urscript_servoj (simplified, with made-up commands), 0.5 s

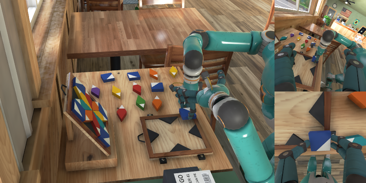R joints 122 30 -66 87 -88 100 -17, 482 64 50, -1 -1 -100, 19 -98 1, 53, tips 0 -35 145, 12 34 147, -12 34 147. L joints 68 60 27 99 121 -91 84, 490 251 298, 20 -96 -21, -90 -26 35, 126, tips 0 75 145, 12 -74 147, -12 -74 147. Torso joints 317. Base. Camera 659 1076 801, 2 -84 -55, -100 -3 1
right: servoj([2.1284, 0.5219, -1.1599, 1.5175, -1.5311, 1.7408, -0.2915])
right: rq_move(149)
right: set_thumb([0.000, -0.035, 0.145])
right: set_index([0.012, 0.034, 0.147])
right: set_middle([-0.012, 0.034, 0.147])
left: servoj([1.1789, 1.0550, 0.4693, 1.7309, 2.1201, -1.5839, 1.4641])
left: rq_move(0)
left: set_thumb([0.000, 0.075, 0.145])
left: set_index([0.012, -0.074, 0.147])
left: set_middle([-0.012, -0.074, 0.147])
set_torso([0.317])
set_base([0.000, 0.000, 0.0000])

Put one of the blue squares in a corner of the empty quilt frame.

right: servoj([2.1366, 0.4801, -1.1640, 1.4806, -1.5403, 1.7277, -0.2920])
right: rq_move(179)
right: set_thumb([0.000, -0.026, 0.143])
right: set_index([0.012, 0.027, 0.146])
right: set_middle([-0.012, 0.027, 0.146])
